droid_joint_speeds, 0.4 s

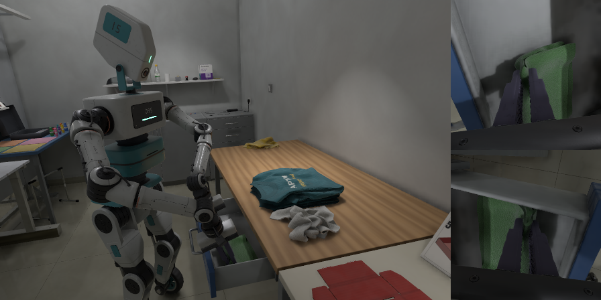R joints 59 37 -83 65 -97 51 81, 577 -215 732, 20 29 -94, -81 -49 -33, 10. L joints 68 -13 -111 58 57 -67 29, 494 -87 733, 34 7 -94, 78 53 33, 10. Torso joints 395. Base. Camera 846 -916 1381, -34 89 -29, 94 35 -5

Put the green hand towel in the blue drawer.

[0.04, -0.20, -0.06, -0.31, 0.05, 0.24, -0.08, 0.95, -0.10, 0.06, 0.12, -0.12, 0.17, 0.17, -0.26, 0.95, 0.000, 0.000, 0.000, 0.000]
